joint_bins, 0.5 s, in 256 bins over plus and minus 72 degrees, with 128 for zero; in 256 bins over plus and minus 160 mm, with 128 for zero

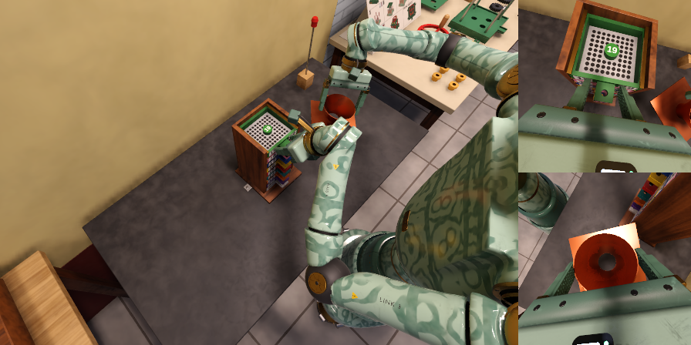R joints 38 59 -29 111 126 -112 -37, 410 -280 231, -3 42 -91, 93 33 13, 103. L joints 58 4 -62 101 58 -112 84, 510 -69 259, 59 -24 -77, -39 -92 -1, 50. Torso joints 365. Base. Camera 408 351 895, 19 -43 -88, -92 -39 -1

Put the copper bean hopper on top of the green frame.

140 135 129 148 109 151 201 204 126 146 135 153 136 139 106 116 128 128 128 128
